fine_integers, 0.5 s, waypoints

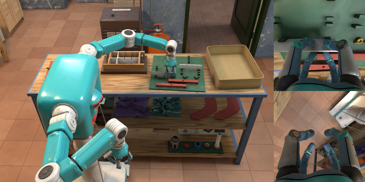R 298 -402 212, 0 0 -100, 0 100 0, 34, tips 0 -24 123, 24 0 123, 0 24 123, -24 0 123. L 558 452 56, -1 0 -100, 76 65 0, 28, tips 0 21 123, 21 0 124, 0 -21 123, -21 0 123. Base. Camera 442 -1111 1240, -6 75 -65, 100 5 -4
29836,-40158,21242,-30,-31407,4,3441,0,-2371,12312,2374,0,12329,0,2411,12335,-2396,0,12297,55792,45176,5599,-13170,-28444,19,2798,0,2062,12336,2106,0,12357,0,-2075,12306,-2105,0,12348,0,0,0

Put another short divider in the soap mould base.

29851,-40158,21238,-29,-31407,4,3452,0,-2361,12311,2359,0,12329,0,2446,12306,-2493,0,12312,55798,45187,5642,-13169,-28449,18,1201,0,1051,12346,1072,0,12381,0,-1296,12324,-1171,0,12373,1,0,0
